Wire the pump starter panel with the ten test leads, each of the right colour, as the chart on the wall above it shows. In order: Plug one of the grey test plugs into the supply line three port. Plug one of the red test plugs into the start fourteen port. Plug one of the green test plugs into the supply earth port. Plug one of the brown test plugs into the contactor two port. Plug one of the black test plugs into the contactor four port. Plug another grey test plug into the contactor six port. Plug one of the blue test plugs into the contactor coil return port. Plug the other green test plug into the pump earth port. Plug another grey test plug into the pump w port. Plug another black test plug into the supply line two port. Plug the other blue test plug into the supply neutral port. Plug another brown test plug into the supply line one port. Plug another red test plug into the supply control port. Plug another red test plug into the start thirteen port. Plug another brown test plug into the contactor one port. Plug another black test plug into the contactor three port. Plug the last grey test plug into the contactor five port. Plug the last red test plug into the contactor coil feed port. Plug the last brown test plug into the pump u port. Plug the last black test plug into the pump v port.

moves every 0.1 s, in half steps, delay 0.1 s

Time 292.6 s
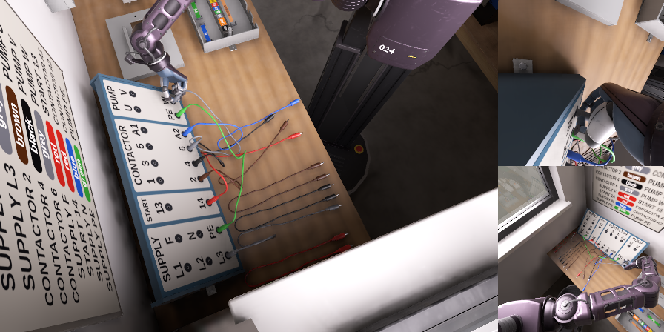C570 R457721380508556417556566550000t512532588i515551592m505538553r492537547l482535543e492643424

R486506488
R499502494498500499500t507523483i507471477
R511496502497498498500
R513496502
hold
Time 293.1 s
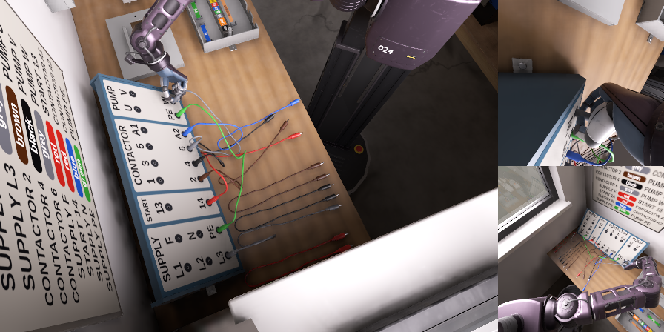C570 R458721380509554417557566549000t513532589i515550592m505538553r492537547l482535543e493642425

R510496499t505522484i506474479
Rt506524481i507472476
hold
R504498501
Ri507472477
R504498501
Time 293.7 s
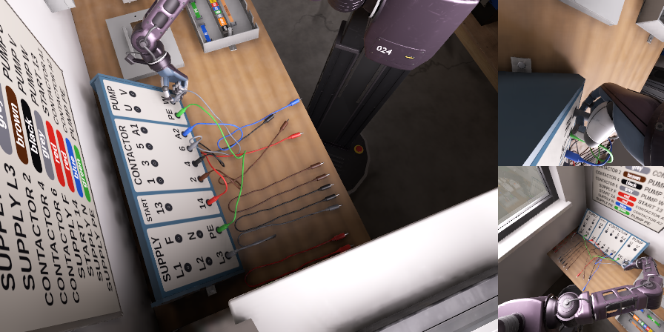C570 R458721380509554416556566549000t514531589i515550592m505538553r492537547l482535543e493642426

hold
Rt505524483i507474479
Rt503515491i504482488m500499503r500498502l500500501
Rt502500500i501497497m500498506r500497505l500499503
Rt501493501i500506500m500500506r500498507l501498506
Rt501492501i499507499m500500505
Rt501493501i499507500m500500504r500500504
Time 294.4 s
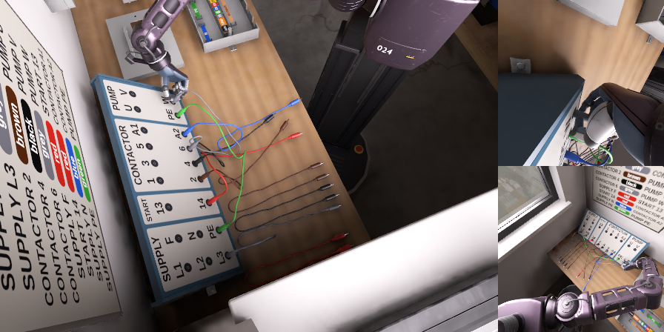C570 R458721381510554417556566549003t514528590i515551592m505536557r492534552l482534546e493642427

Rt500497500i499503500m500500504
Rt499500500i500500501m500501505l500500501
R503500495t500501500i500499500m499501505
R508500496t500501500i500499500m499501506
R509498497m499501506
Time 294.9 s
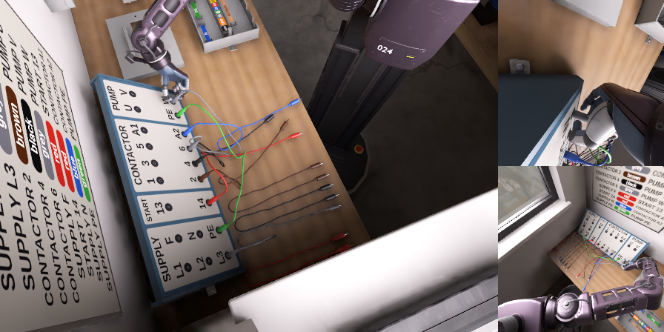C570 R458721381509554417556566549011t514523591i514556592m505536561r492534556l482533550e493641427

Rm500502506
R508496496
R506490502m500501503
R515478510m500501502
R538458518m500499500
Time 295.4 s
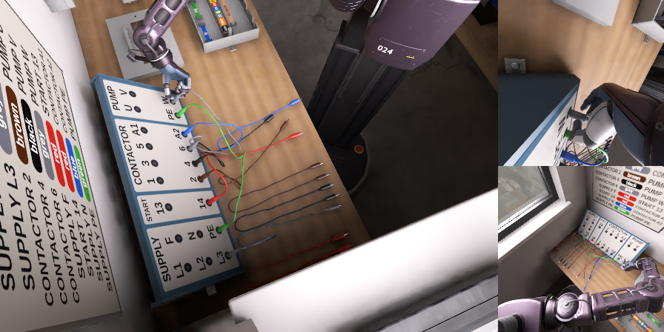C570 R460719382510554417556566549011t515523591i514556592m505537566r492534556l482533550e493640429

R565442514m500499497
R589440496m500499496
R600448475500504493500m500500497
R601462456502512479500
R596474446504522464500
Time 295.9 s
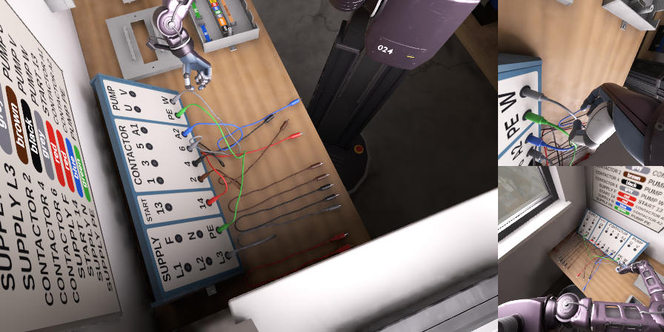C570 R478707381509554417559565548010t515523591i514556592m505537563r492534556l482533550e500630444

R591484443506526454500
R585490441509528451500
R581494439513528448500
R577496438516526451500
R575498437519524450500
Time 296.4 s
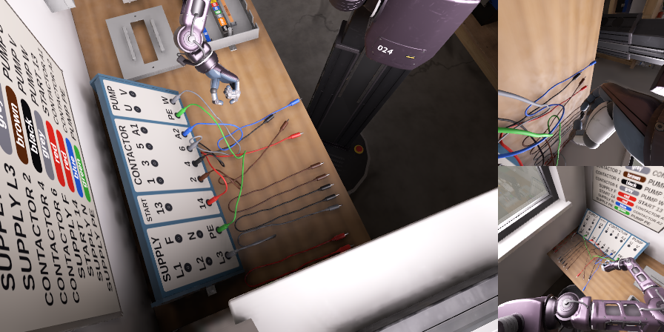C570 R501704366512558419590528533010t515523591i514556592m505537563r492534556l482533550e498631440

R574500436523522451500
R571500436528522451500
R569502435531522453500
R570502434534520455500
R567504434538520460500
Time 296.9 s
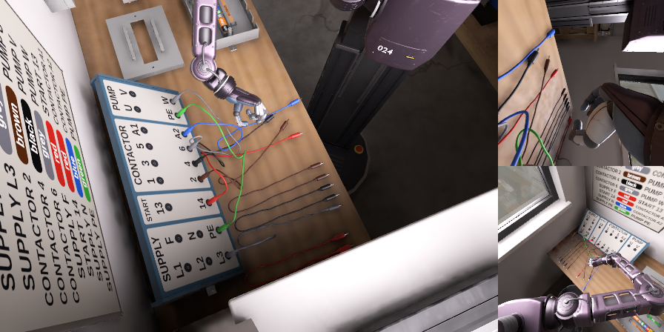C570 R519705350523569432597483516010t515523591i514556592m505537563r492534556l482533550e493639428

R566504436542520465500
R566506433545520468500
R564508437548520472500e493526431
R561508437551522477500e495516427
R560508439553524482500
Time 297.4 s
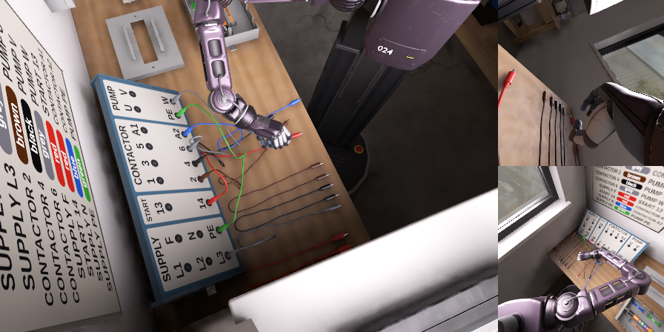C570 R534707336533583454590458490010t515523591i514556592m505537563r492534556l482533550e491646414

R559508440553526485500
R556510444554528488500
R554510444554530490500
R550512447554530495500
R549512451553532496500
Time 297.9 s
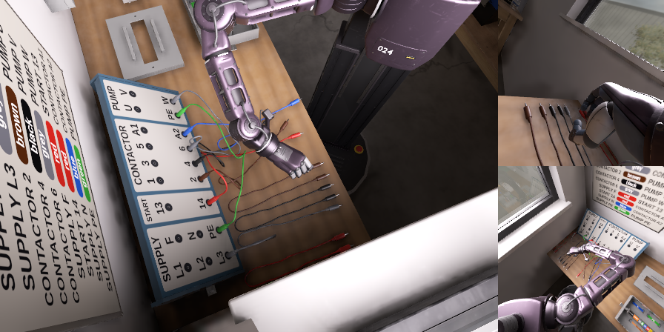C570 R548710323537592488578462451010t515523591i514556592m505537563r492534556l482533550e492648394

R546514452550534500500
R544514455551536503500
R543516457550538504500
R542518458550540504500
R538522460546542506500
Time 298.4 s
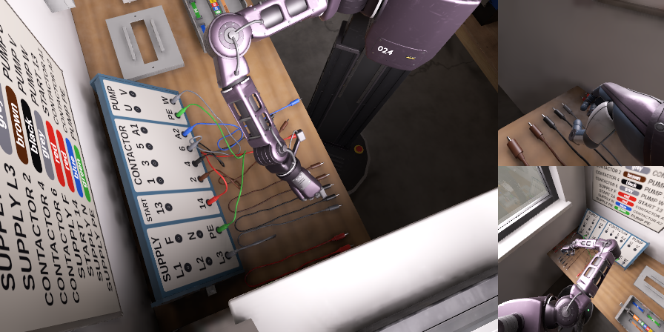C570 R560714311538590521556496417010t515523591i514556592m505537563r492534556l482533550e502637366

R533526464543540507500
R530534469536536507500
R524534478527528506500
R515522488514516504500
hold
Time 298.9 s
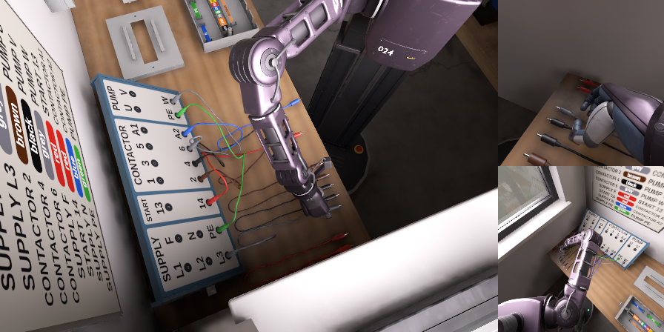C570 R566721305541585535532522408010t515523591i514556592m505537563r492534556l482533550e514632351

hold
hold
hold
hold
R506526516500496500500
R510550528500494500500
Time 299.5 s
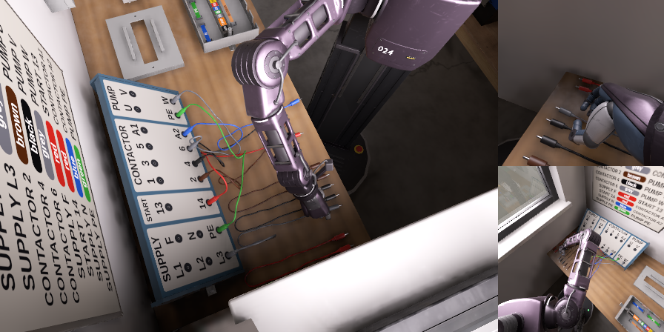C570 R566721304541585534531522408010t515523591i514556592m505537563r492534556l482533550e516632350

R511562531500494500500
R509554523
R507544514
R506532509
R511518502
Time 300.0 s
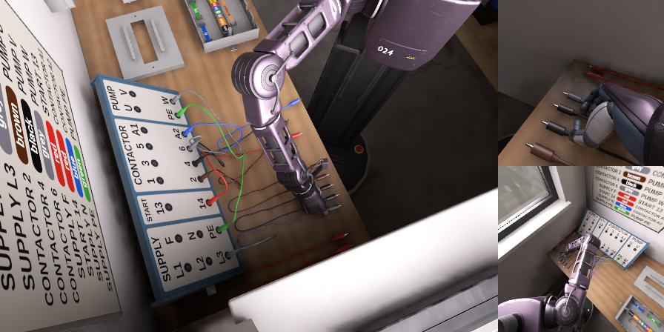C570 R568734310540584536534522409010t515523591i514556592m505537563r492534556l482533550e516642350

R517506497500500500500
R525502495
R528500497
R527500503
R523500508i500499500
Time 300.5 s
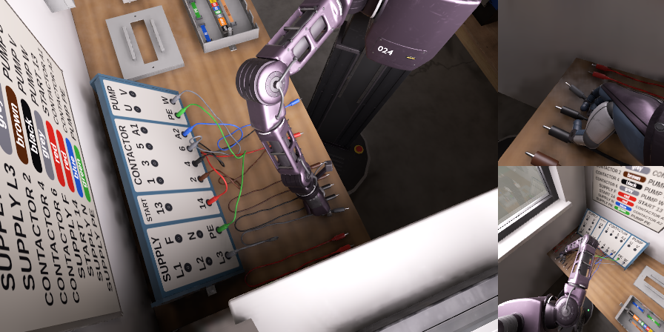C570 R572736309540584536535522409010t515523591i514555591m505537563r492534556l482533550e519644347

R513502509t500504498i501496498m500500499r500500499
R507502507t501509496i502491496m500500497r500500497l500500498
R502502504t501514494i502487494
Rt500498502i499503502m500500501r500500501l500499501
Rt500498501i500501502
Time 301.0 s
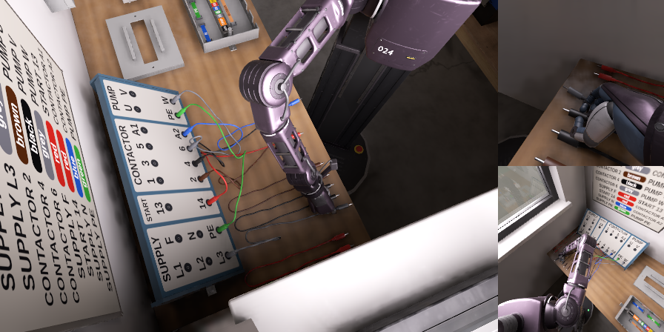C570 R574737311540584536535522409003t515528589i515550589m505537560r492534553l482533548e520644347

Rt500505498i501495498m501500500r499500500l500500501
R503502499t501512494i502488494m500500497r500500497l500500498
Rt501512494i502488494l501500498
Rt501508497i502492497m500500497l501500498
Rt501511495i502490495m500500497r500500498l501500498
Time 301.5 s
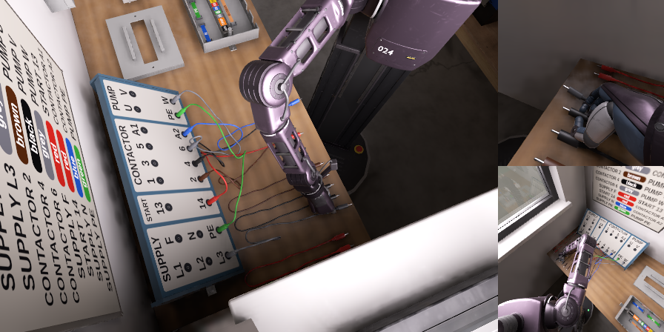C570 R574737311540584536535522409002t515528589i515549590m505537559r492534553l482533548e520644347

Rt502517490i503484490r500500498
Rt503523485i504479485m500500497r500500498l500500498
Rt504524484i505478483r500500498l500500498
Rt504525483m500500498r500500498
Ri506477481m500501498r500501498l500501498
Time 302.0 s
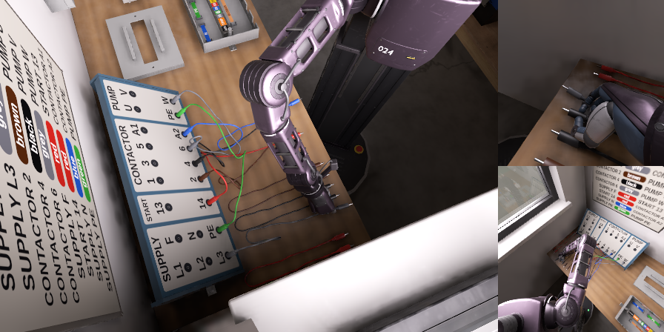C570 R574737310540584536535522409001t515529590i515549592m505537555r492534550l483533545e520644347

Rt504525482
hold
R501486503
R501458503t504525481r499501499l500501499
R498426503502492504500
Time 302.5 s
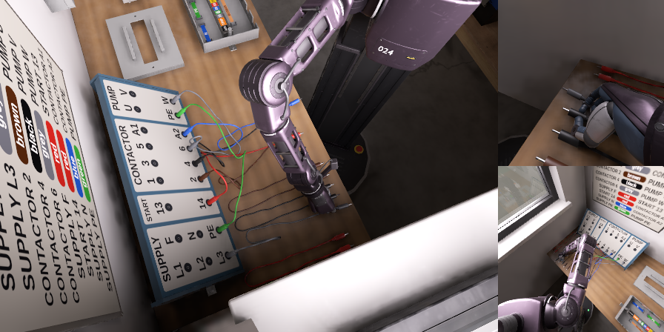C570 R574733311540584536535522409001t515529591i515549592m505538553r492535548l482534543e519640347

R494406506504478512500
R491402506504464519500e524394492
R488410507506452523500e532410492
R488422507508446524500e529430495
R485434504506442523500
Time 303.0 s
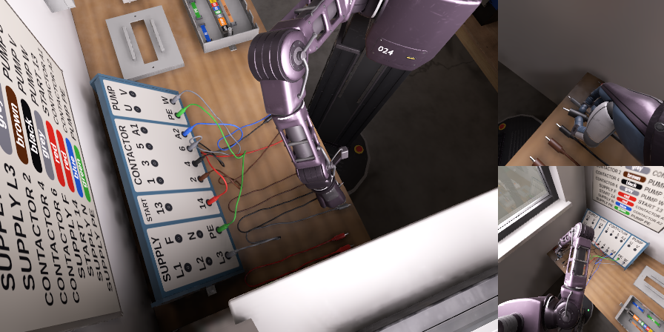C570 R571714312518587546554531421001t515530591i515549592m505538553r491535547l482535543e523621346

R484442506505442522500
R482446505504440519500
R483450503502440516500e507488500
R482454502501438513500e489506505
R477460502501438510500e478520507
